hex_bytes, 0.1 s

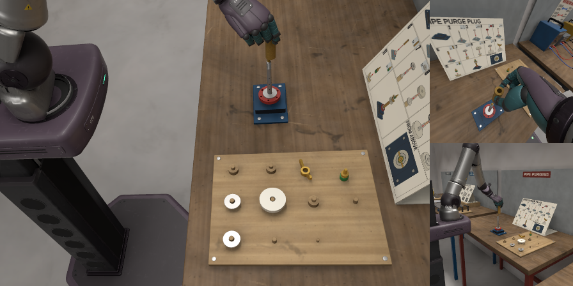R 46 595 726, 32 92 22, 57 0 -82, 9, tips 15 31 124, 16 64 125, 7 45 63, -10 42 56, -22 42 51. Base. Camera 1689, -10 80 59, 99 13 0

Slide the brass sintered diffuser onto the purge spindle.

7F87E5825800800800FFF800800800800800800800800800800800800800800800800800800
